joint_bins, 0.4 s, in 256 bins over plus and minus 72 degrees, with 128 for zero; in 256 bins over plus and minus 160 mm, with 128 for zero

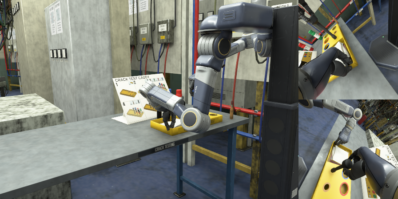R joints 36 97 -106 116 84 -31 5, 366 9 186, 5 6 -100, 23 97 6, 16, tips 17 29 123, 14 74 125, 6 45 63, -11 43 56, -22 42 51. L joints 85 22 -75 99 60 -105 -86, 341 227 38, -1 0 -100, 0 100 0, 0, tips 15 -40 123, 24 -53 126, 7 -53 125, -10 -43 56, -22 -42 51. Torso joints 634. Base. Camera -556 981 420, 80 -57 -20, -58 -81 -2

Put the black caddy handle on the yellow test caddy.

120 114 133 142 67 87 215 2 127 128 129 128 128 128 128 128 128 128 128 128 128 128 128 129 128 127 127 127 128 127 0 128 128 128 128 128 128 128 128 128 128 128 128 128 128 128 130 128 128 128
